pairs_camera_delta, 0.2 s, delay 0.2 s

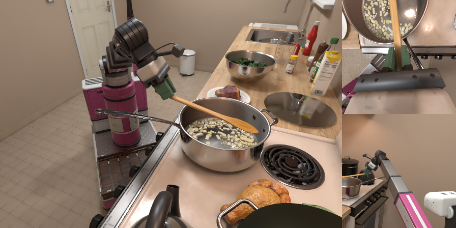R -9 -64 609, 52 78 36, -26 54 -80, 15. Camera 491, 0 -83 -56

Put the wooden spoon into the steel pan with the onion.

position x=+23 y=+14 z=+57 rotation rx=+1.1 ry=-1.8 rz=+3.7 grip=-14
